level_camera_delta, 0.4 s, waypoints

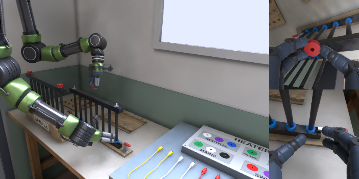R -105 528 792, 57 52 64, 81 -22 -54, 26, tips 0 -22 145, 12 21 146, -12 21 146. L -207 343 989, -24 93 28, 34 35 -87, 16, tips 0 16 144, 12 -18 145, -12 -16 146. Base. Camera 619, 1 34 94, 100 -3 0

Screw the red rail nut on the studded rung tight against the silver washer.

R499441512552493491499t500500499i500500500m500500500 L586495377484454475485t500483493i500514495m500515494 B500500500
